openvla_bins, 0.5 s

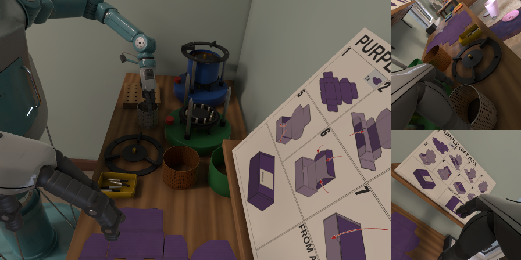R -138 94 285, 20 78 60, 97 -8 -21, 96, tips 15 -12 123, 21 106 124, 4 106 125. L -186 -102 1074, -10 77 63, -34 -62 70, 72, tips 15 13 123, 15 -105 124, 7 -44 74. Base. Camera 710, 10 -77 -63

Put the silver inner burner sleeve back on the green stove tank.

128 128 128 128 128 128 255 128 128 128 128 128 128 128 128 128 127 137 135 128 128 128 191 128 128 128 128 128 128 128 128 128 128 128 128
